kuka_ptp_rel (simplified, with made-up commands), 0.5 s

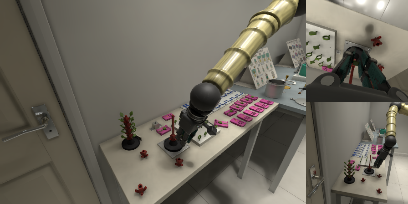R joints 109 11 57 106 -102 -59 -79, 705 113 92, 35 -2 -94, 4 100 0, 19. Torso joints 664. Camera 400 473 506, 72 -52 -46, -61 -79 -7

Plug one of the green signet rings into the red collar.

PTP_REL {A1 -0.81, A2 -0.37, A3 -0.57, A4 -1.47, A5 -0.35, A6 0.94, A7 -0.40}
GRIP(0.3)
